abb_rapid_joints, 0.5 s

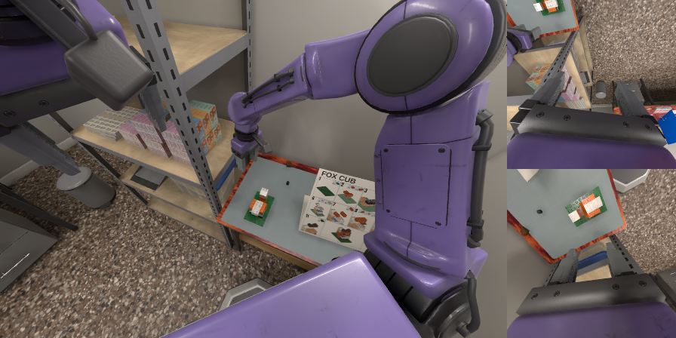R joints 150 0 17 100 5 -60 8, 500 -140 303, 0 0 -100, -50 87 0, 54. L joints 161 27 78 98 87 135 -135, 327 79 621, 26 14 -96, -45 89 1, 94. Torso joints 826. Base. Camera 121 -26 756, 59 -21 -78, -34 -94 0
T_ROB_R: MoveAbsJ [149.9,0.4,17.2,100.3,5.0,-60.1,7.8], vmax, fine, tool0;
T_ROB_R: g_MoveTo 53.5;
T_ROB_L: MoveAbsJ [160.6,26.6,78.4,97.6,87.3,134.8,-135.4], vmax, fine, tool0;
T_ROB_L: g_MoveTo 94.0;
Set_torso [826.1];
Set_base [0.0,0.0,0.0];

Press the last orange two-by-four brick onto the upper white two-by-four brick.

T_ROB_R: MoveAbsJ [149.9,0.6,17.0,100.5,4.9,-59.9,7.7], vmax, fine, tool0;
T_ROB_L: MoveAbsJ [160.5,26.5,78.5,97.6,87.3,134.7,-135.2], vmax, fine, tool0;
Set_base [-3.1,0.2,-8.9];
